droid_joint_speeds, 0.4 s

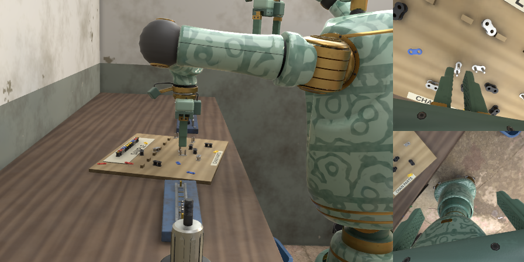R joints 142 33 -95 106 -92 120 -146, 394 -118 1171, 0 0 -100, 0 -100 0, 110. L joints 109 42 -107 111 119 -92 134, 470 177 899, 0 0 -100, 62 -78 0, 16. Torso joints 265. Camera -229 1091 1205, 57 -79 -23, -81 -59 5

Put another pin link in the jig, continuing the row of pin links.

[0.00, 0.00, 0.00, 0.00, 0.00, 0.00, 0.00, 0.00, -0.05, 0.00, -0.01, 0.00, -0.07, 0.04, -0.01, 0.85, 0.000]
